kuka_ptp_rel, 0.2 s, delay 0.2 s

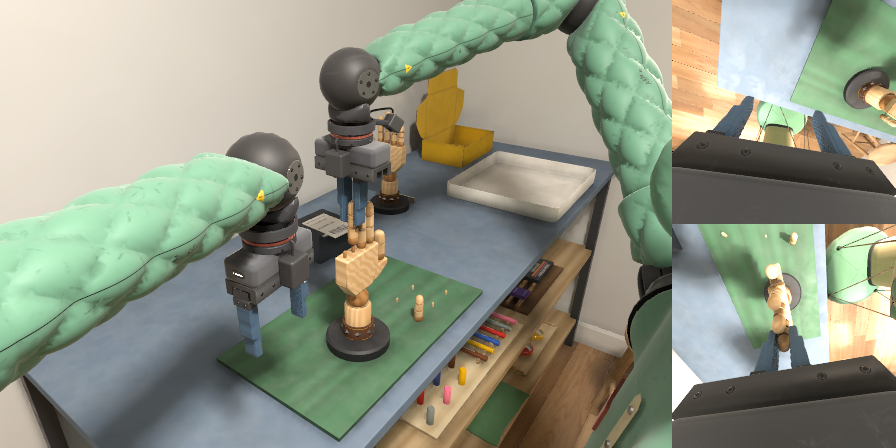R joints -33 140 59 123 -50 78 -17, 554 -120 267, 0 0 -100, -99 11 0, 15. L joints 124 44 -100 128 -63 87 -98, 534 103 206, 0 0 -100, 0 -100 0, 81. Torso joints 456. Camera 180 493 603, 50 -75 -44, -84 -54 -3

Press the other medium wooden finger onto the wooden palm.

R: PTP_REL {A1 -0.52, A2 -0.23, A3 0.61, A4 0.01, A5 -0.30, A6 0.36, A7 0.33}
R: GRIP(0.0)
